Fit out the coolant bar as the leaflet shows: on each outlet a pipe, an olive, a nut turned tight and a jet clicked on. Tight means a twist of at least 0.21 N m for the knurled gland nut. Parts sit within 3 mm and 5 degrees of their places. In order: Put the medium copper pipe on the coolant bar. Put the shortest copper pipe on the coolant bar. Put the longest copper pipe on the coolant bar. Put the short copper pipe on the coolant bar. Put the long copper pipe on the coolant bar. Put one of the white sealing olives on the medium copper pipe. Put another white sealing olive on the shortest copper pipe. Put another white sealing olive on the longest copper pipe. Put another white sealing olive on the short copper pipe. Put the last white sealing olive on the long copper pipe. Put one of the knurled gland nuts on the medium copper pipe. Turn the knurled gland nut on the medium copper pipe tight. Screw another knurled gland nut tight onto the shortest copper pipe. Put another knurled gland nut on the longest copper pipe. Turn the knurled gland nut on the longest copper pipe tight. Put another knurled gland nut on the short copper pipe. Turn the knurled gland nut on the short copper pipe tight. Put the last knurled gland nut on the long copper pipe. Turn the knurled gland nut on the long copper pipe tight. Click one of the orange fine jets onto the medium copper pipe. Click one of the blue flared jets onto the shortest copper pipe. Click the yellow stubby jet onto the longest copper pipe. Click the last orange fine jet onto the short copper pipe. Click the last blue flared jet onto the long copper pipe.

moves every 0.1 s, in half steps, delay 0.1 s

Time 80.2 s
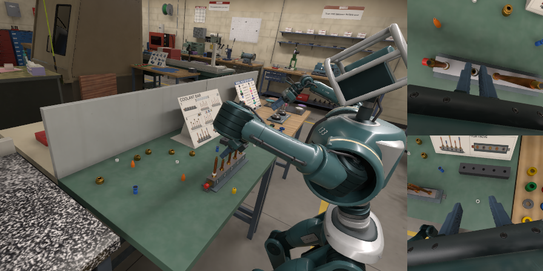C525 R608583547440579514523500597050e709566521 L534619458458586528555500583015e524547379

L500514500
L500514500
L500516500
L500518500
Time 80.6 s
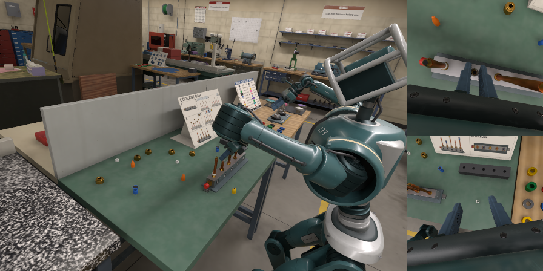C525 R608583547440579514523500597050e709566521 L534622458458586528555500583015e523548380

L500512500
hold
hold
L500520500
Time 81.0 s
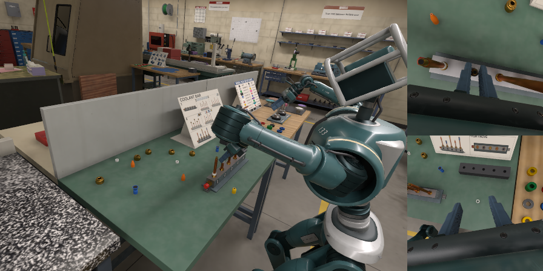C525 R608583547440579514523500597050e709566521 L534624458458586528555500583015e523550381

L500540500
L500544500e497520511
L499534501e500512511
L500520500e499508504
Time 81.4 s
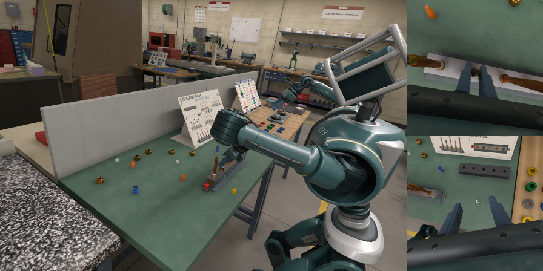C525 R608583547440579514523500597050e709566521 L534631458458586528555500583015e522553382

hold
hold
L500506500499500499521
hold
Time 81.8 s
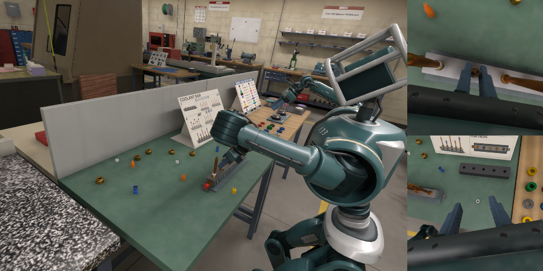C525 R608583547440579514523500597050e709566521 L534632458458586528555500583015e522554383

hold
hold
L500498500
hold
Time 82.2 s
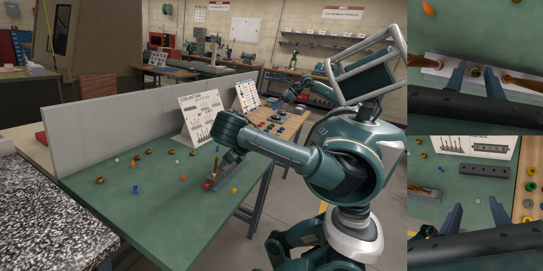C525 R608583547440579515523500597050e709566521 L534633458458587527555500583036e522554383

L500494500
L504466496
L503436494
L480418503501498501500
L453418515504496504500e509460475
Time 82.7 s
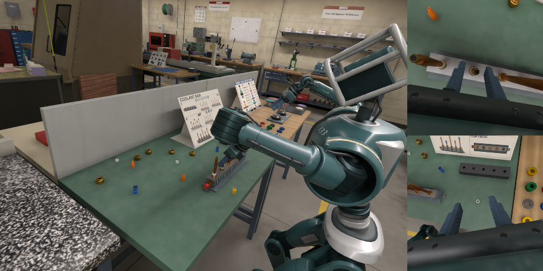C525 R608583547440579514523500597050e709566521 L535626457458587528555500583036e523551381

L423444530504492507500e506476489
L406478541504490507500e500502506
L400512547504490507500e497522523
L402532548506492509500e497532534
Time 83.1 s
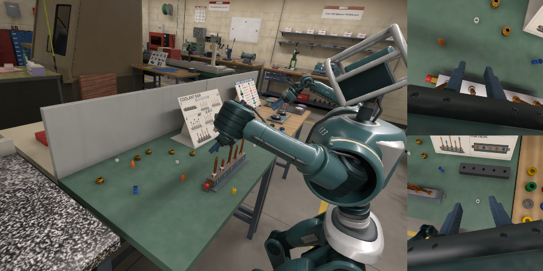C525 R608583547440579515523500597050e709566521 L520614463453584528551500586036e524546378

L406546550504492510500
L407554548504490510500
L412558547506490509500
L419560543506492509500
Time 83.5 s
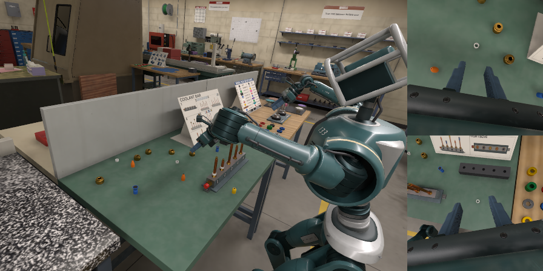C525 R608583547440579515523500597050e709566521 L500623473447580526545500589036e523554387

L439560532504494507500
L462556521503496506500
L483536511
L496514504
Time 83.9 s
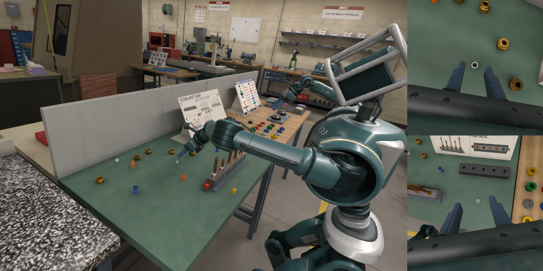C525 R608583547440579515523500597050e709566521 L486634480442577526540500592036e524565395

hold
hold
hold
hold
L501502501
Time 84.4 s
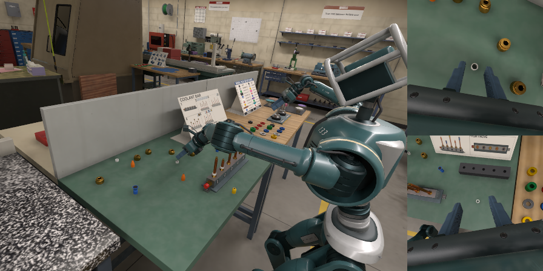C525 R608583547440579514523500597050e709566521 L486636480441577526540500592036e524566396

hold
hold
hold
L493520504
L484538510
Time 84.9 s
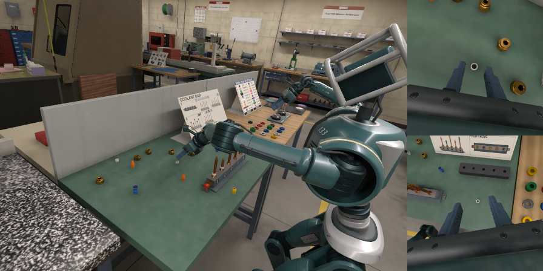C525 R608583547440579514523500597050e709566521 L486636480441577526540500592036e524566396

L480546511e510526524
L483538508e508520520
L490522504e506514511
Le501506504
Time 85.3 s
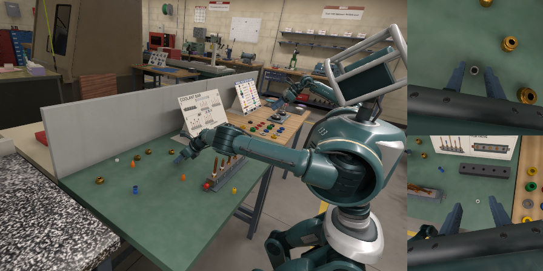C525 R608583547440579514523500597050e709566521 L482645482441577526540500592036e526571400

hold
hold
L500500500500500500464
hold
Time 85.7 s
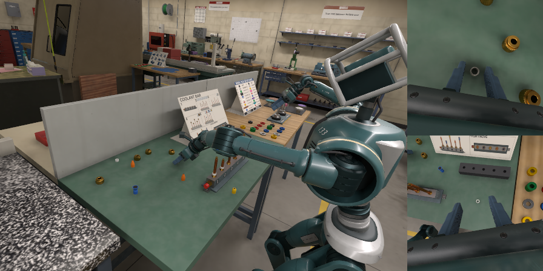C525 R608583547440579514523500597050e709566521 L482646482441577526540500592036e526572400

hold
hold
hold
hold
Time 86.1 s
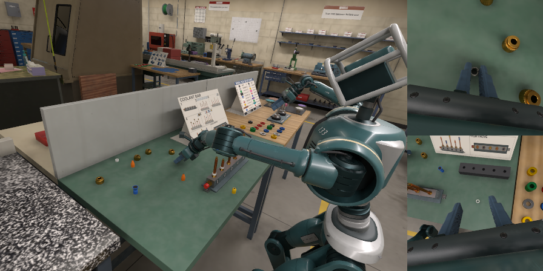C525 R608583547440579514523500597050e709566521 L482646482441577526540500592015e526572400

L501494499
L509472497
L518448493500502500500
L540434484500508500500
L557428475500514500500
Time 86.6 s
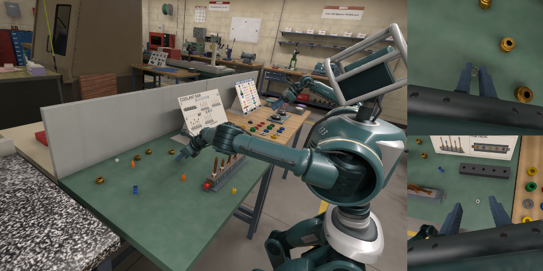C525 R608583547440579514523500597050e709566521 L484640482441577527541500591015e525568398

L568428473500516500500
L573432471499518499500
L575434471499520499500
L575434471500520500500e501450455
